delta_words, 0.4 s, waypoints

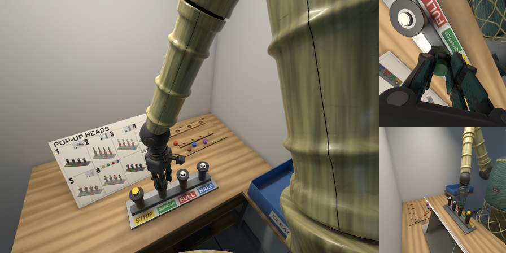R -101 549 363, 0 100 0, -39 0 -92, 23. Base. Camera 712, 0 63 78, 100 0 0

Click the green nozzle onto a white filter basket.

R down 4 away 1 tipaway 0 close 12 B500500500
